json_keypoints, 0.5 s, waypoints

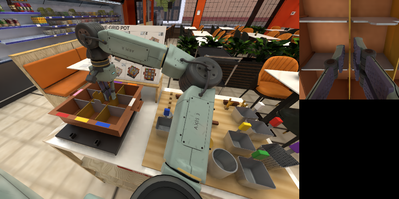R 518 339 1045, -1 0 -100, -11 99 0, 14. Base. Camera 235 31 1343, 71 27 -65, 36 -93 0
{"arm": {"points": [519.2, 339.1, 1164.6, 519.6, 322.1, 1044.5, 515.7, 355.9, 1044.6]}, "base": [0.0, 0.0, 0.000]}

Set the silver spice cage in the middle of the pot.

{"arm": {"points": [499.5, 260.1, 1206.0, 497.1, 237.0, 1085.9, 499.3, 285.0, 1086.2]}}
